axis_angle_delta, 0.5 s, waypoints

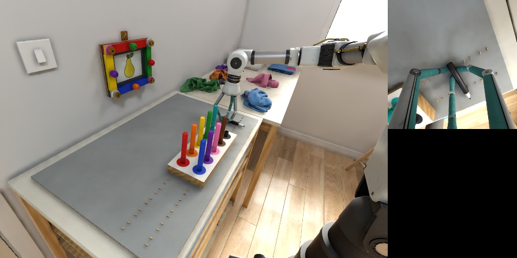R 489 -463 21, 1 1 -100, -86 -51 -1, 21, tips 0 -16 198, 16 10 199, -14 7 198. Base. Camera 234 390 529, 37 -75 -56, -86 -50 9

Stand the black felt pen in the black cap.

position: 0.5 1.1 2.8; rotation: 0.69 -0.35 0.64 20.9; gripper: 0.6; thumb: 0.0 0.2 -0.1; index: -0.5 -0.3 -0.1; middle: 0.3 -0.1 -0.1
base: 0.0 0.0 0.0
